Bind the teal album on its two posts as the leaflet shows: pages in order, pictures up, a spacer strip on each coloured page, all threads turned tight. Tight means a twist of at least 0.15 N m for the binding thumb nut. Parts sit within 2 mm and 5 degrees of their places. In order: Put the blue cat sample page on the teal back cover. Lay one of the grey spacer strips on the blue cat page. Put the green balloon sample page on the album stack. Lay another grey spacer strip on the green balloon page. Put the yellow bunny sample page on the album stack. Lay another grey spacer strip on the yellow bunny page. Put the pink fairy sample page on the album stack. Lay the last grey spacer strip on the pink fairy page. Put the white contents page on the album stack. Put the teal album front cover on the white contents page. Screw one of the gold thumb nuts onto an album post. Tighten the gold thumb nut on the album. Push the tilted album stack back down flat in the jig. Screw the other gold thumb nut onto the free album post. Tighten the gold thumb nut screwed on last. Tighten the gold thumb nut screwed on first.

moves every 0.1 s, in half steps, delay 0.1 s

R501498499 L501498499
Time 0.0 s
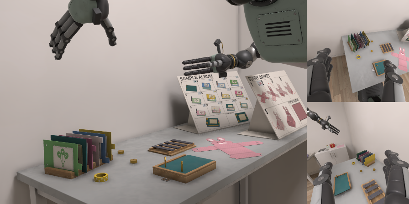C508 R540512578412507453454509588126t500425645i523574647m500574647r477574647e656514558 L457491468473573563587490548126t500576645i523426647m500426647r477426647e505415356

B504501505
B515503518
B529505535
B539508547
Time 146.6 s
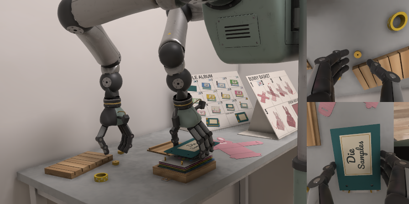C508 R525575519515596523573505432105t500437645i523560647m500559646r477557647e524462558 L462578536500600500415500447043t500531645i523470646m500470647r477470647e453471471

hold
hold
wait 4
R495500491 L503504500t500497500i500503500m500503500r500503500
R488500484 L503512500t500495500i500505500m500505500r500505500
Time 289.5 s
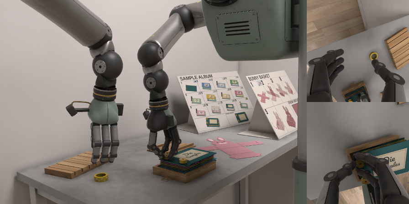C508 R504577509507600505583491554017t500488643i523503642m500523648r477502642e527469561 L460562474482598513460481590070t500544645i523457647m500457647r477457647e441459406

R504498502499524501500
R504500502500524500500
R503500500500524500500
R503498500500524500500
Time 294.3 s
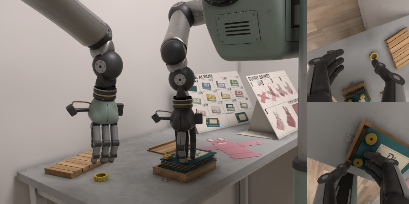C508 R518576499499600500523501597034t500473645i523525646m500525646r477525647e526467561 L460562474482598513460481590070t500544645i523457647m500457647r477457647e441459406

R503500500
hold
hold
hold
R501502499507506499500t500504500i500497500m500497500r500497500
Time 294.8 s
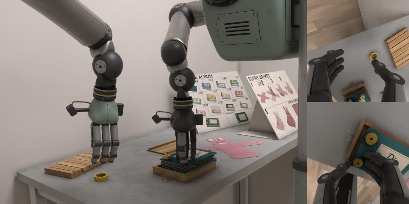C508 R518577499499600499523501597034t500473645i523525646m500525646r477525647e527467561 L460562474482598513460481590070t500544645i523457647m500457647r477457647e441459406

R500502497511510498500t500505500i500496500m500496500r500495500
Rt500505500m500496500
R501500499t500505500i500496500m500496500r500495500
R503500500t500505500i500496500m500496500r500496500
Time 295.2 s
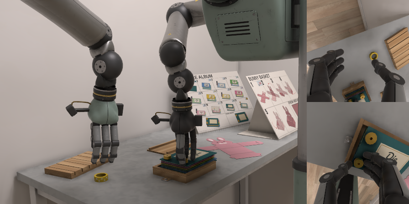C508 R518577498501600505527495596026t500478645i523521646m500522646r477520647e524468557 L460562474482598513460481590070t500544645i523457647m500457647r477457647e441459406

R503498500500502500500i500496500m500501500
Rt500503499i500499500m500499500r500499500
Rt500511495i500496498m500494498r500495498
Rt500519491i500493497m500489496r500491496
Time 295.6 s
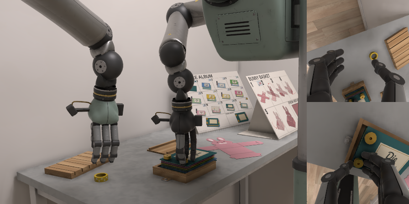C508 R518577498501600505528495596022t500482645i523517646m500521647r477517646e524468557 L460562474482598513460481590070t500544645i523457647m500457647r477457647e441459406

R503500500
Rt500516493i500494498m500487496r500494498
Rt500513495m500484496
Ri500498500
R503498500500504500500t500516493i500497500m500481495r500497500
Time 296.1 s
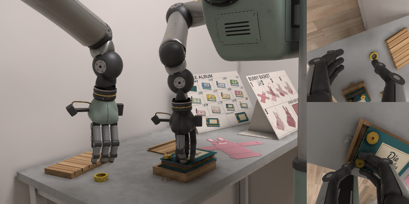C508 R518577498501600505528495596019t500486643i523510643m500523646r477508643e524468556 L460562474482598513460481590070t500544645i523457647m500457647r477457647e441459406

R501498499503510500500t500517491i500497499m500481494r500497499
R501500499503512500500t500519491i500496499m500479494r500496499
R501500499501514499500m500478493
R501498499500524500500t500515493i500499500m500479494r500499500
